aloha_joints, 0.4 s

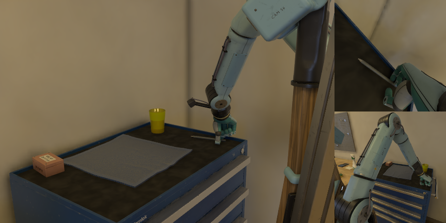R joints -41 40 -15 110 -62 25 117, 774 156 -4, -1 0 -100, 87 -49 -1, 11, tips 17 29 106, 17 66 108, 6 44 74, -10 40 66, -21 39 60. Torso joints 699. Camera -412 508 449, 96 -12 -26, -13 -99 -1
[-0.720, 0.695, -0.270, 1.915, -1.083, 0.430, 2.034, 0.12, 0.017, 0.029, 0.106, 0.017, 0.066, 0.108, 0.006, 0.044, 0.074, -0.010, 0.040, 0.066, -0.021, 0.039, 0.060, 0.699]

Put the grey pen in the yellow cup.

[-0.720, 0.696, -0.269, 1.915, -1.082, 0.430, 2.034, 0.03, 0.017, 0.034, 0.106, 0.018, 0.058, 0.108, 0.006, 0.044, 0.074, -0.010, 0.040, 0.067, -0.021, 0.039, 0.060, 0.699]
